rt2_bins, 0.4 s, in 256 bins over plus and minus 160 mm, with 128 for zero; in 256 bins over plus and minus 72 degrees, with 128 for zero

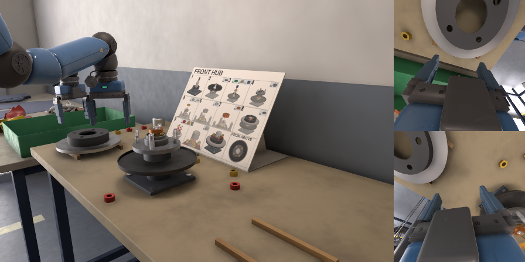R 508 27 128, 1 2 -100, 75 -66 -1, 94. L 491 298 96, 0 -3 -100, -99 -14 0, 94. Base. Camera 118 -850 341, 62 74 -26, 76 -65 -2

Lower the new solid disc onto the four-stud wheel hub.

0 125 156 116 128 127 157 1 132 117 118 129 128 116 1 128 128 128
